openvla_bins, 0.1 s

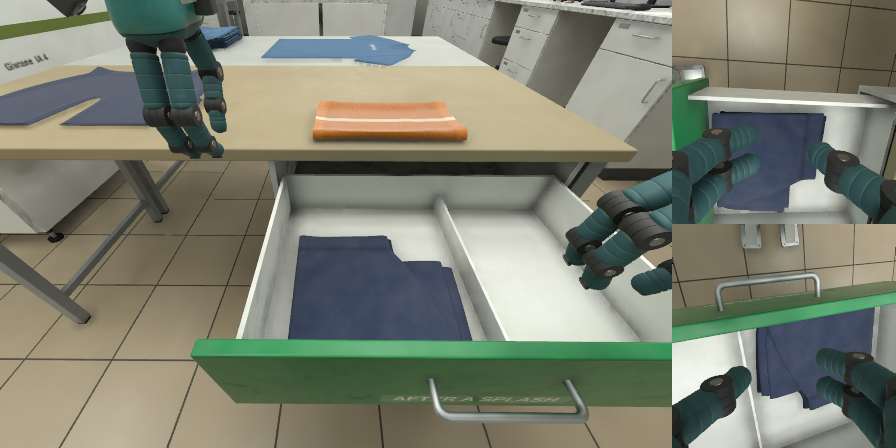R 233 38 211, -30 66 69, -95 -26 -17, 46, tips 0 -32 145, 12 31 147, -12 31 147. L -137 -101 286, 0 67 74, -1 -74 67, 34, tips 0 26 145, 12 -26 146, -12 -25 146. Base. Head 0 43. Camera 439, 0 -73 -68

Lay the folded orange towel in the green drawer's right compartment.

125 124 129 122 139 135 93 128 128 128 128 128 128 128 128 128 128 128 128 128 128 128 70 128 128 128 128 128 128 128 128 128 128 128 128 128 128
